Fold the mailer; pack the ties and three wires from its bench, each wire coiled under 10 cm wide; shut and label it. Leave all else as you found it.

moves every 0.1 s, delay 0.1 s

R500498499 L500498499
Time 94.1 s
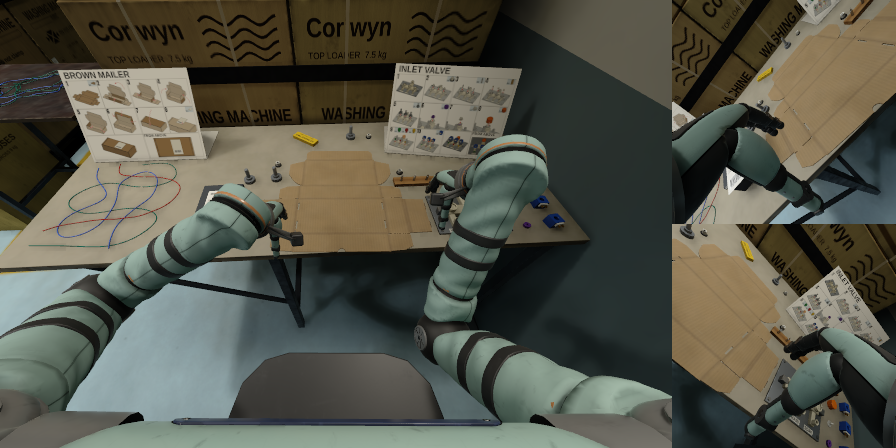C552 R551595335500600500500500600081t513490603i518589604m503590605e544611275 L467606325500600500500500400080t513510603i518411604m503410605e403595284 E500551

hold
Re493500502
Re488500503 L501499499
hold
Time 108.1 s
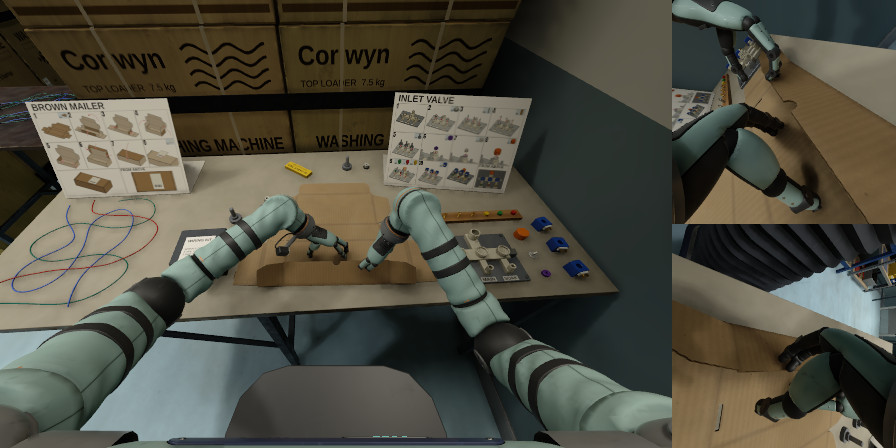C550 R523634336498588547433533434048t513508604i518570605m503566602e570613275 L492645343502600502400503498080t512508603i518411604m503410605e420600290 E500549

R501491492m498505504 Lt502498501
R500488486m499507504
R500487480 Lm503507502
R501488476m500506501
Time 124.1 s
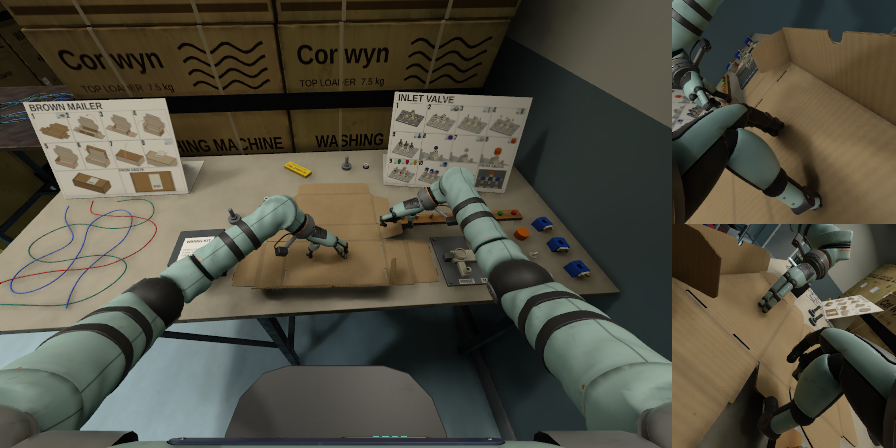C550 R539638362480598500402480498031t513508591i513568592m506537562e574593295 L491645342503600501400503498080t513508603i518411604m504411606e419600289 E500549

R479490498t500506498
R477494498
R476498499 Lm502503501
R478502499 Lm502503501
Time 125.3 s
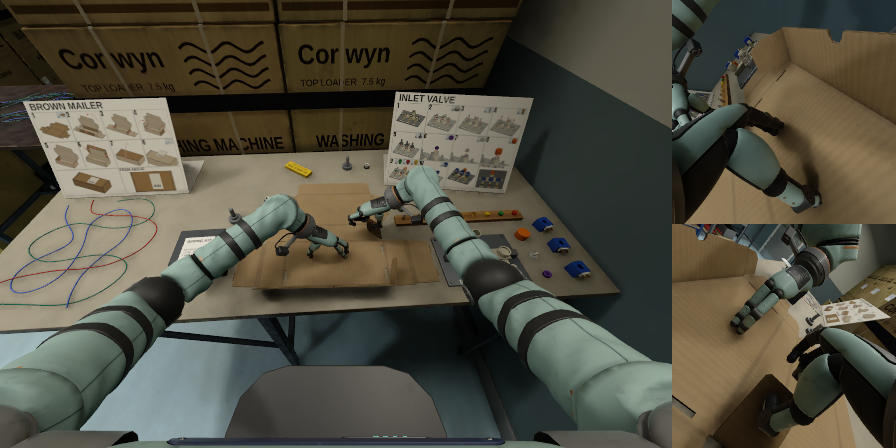C550 R517638362479598499402479497030t514510591i513568592m506537562e564595296 L492645342502600501400502498080t514506603i518411604m504411605e420599289 E500549

R494513499t499499500
R496512500
R498507500t499501499
R503488500
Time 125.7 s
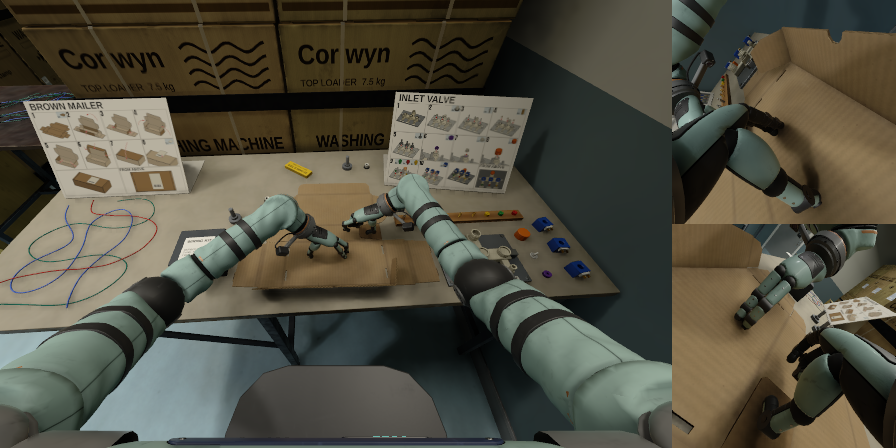C550 R513644361479598499402479498031t513509591i513568592m506537562e561595296 L492645342502600501400502498080t514506603i518411604m504411605e420599289 E500549

R508472500t499502499
R511461501
R512462500
R508476499
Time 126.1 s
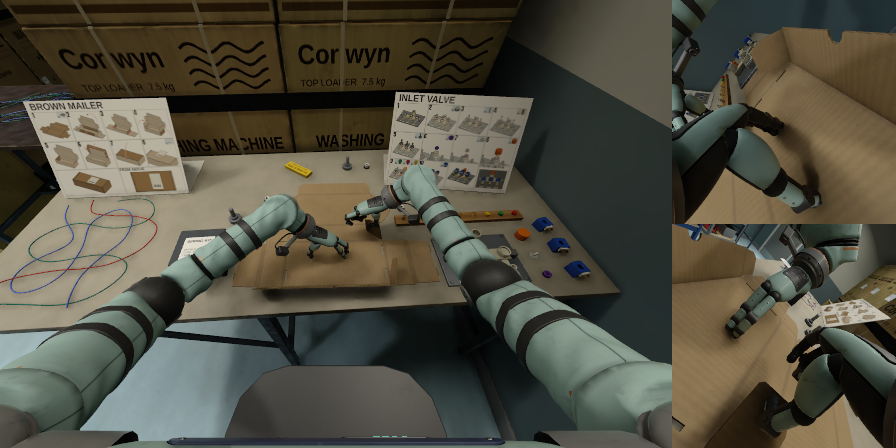C550 R516634362479598500402479498029t513511590i513568592m506537562e565595296 L492645342502600501400502498080t514506603i518411604m504411605e420599289 E500549

Lt499499500
hold
R500499500500500500500 Lm501502501
hold
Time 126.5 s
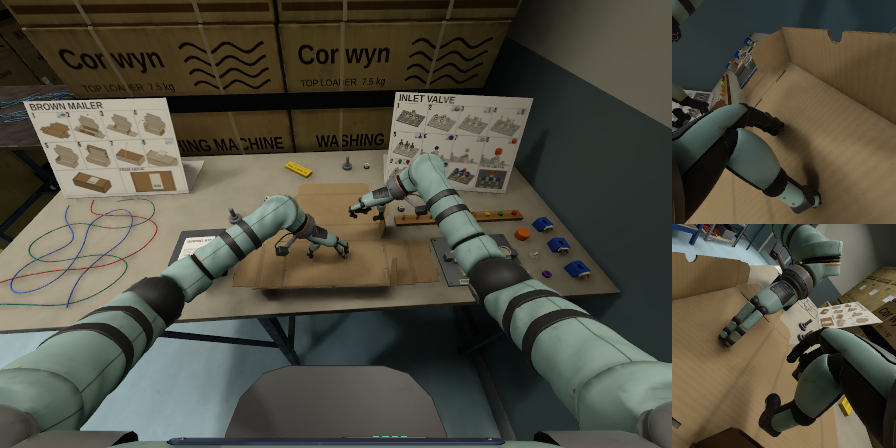C550 R518628361479598499402479497029t512511590i513568592m506537562e568594296 L492645342502600501400502498080t514506603i518411604m504411605e420599289 E500549

hold
hold
Lm500502502
hold
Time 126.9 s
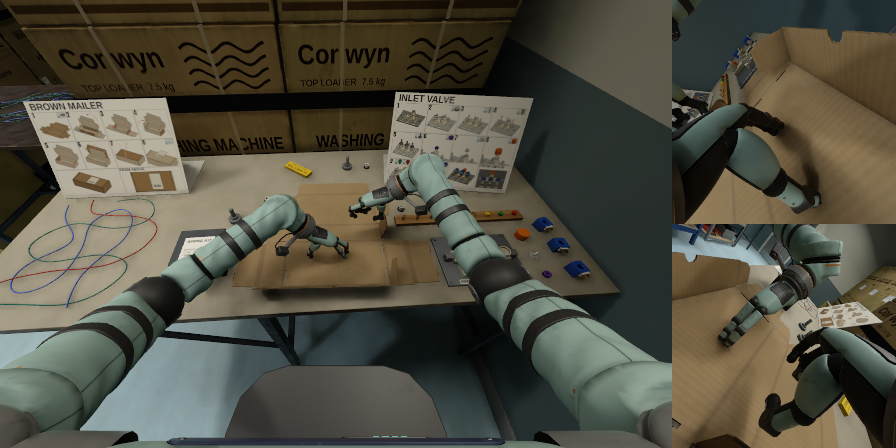C550 R518628361479598500402479497029t512511590i513568592m506537562e568594296 L492645342502600501400502498080t513506603i518411604m503410605e420599289 E500549

hold
hold
hold
hold
hold
hold
hold
Lm501502502
hold
hold
hold
hold
hold
hold
hold
Lm501502501
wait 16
Lm501502502
hold
Lt500499500
hold
hold
Lm500502502
hold
hold
hold
hold
hold
hold
hold
hold
hold
hold
Lm501502501
hold
hold
hold
hold
hold
Lt501500500
hold
Rt501500500
Rt501499503i500502504m499500503
Rt503493509i501509510m499501517 Lm500502502
Rt500486513i502517512m498518535
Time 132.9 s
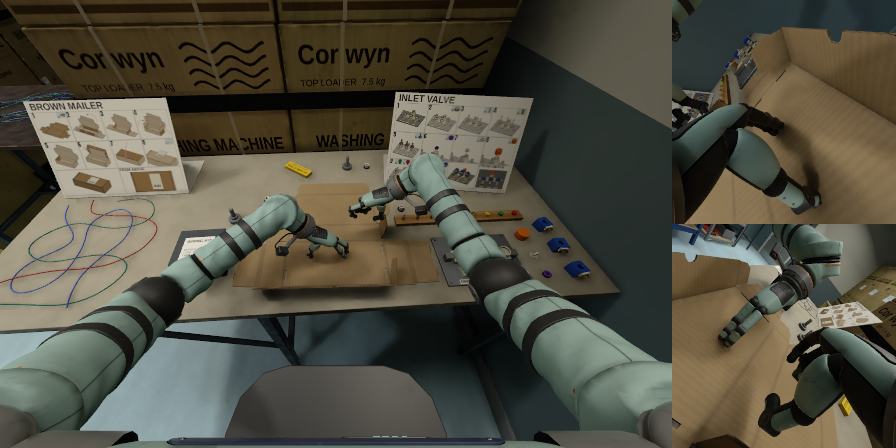C550 R518628361479598500402479497029t513511591i513568593m505537563e568594296 L492645342502600501400502498080t514506602i518411604m504410605e420599289 E500549

Rt499482510i503515508m498546538
Rt499486505i504511503m499546526
Rt500492500m500533508
Rt500496499i502502500m500517500
